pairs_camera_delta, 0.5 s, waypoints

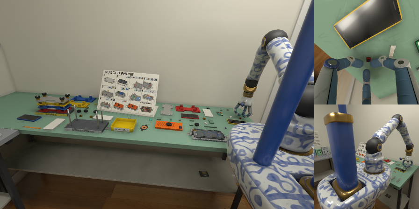R 599 81 1094, -4 92 39, -31 -38 87, 18, tips 0 -17 132, 15 9 133, -15 9 132. Base. Camera 504, 5 -92 -40

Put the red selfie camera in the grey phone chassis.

position x=-7 y=+7 z=+4 rotation rx=+0.2 ry=-1.9 rz=-0.3 grip=+1 thumb thumb_x=+0 thumb_y=+0 thumb_z=+0 index index_x=+0 index_y=+0 index_z=+0 middle middle_x=+0 middle_y=+0 middle_z=+0 | base forward=+0 left=+0 turn_left=+0.0
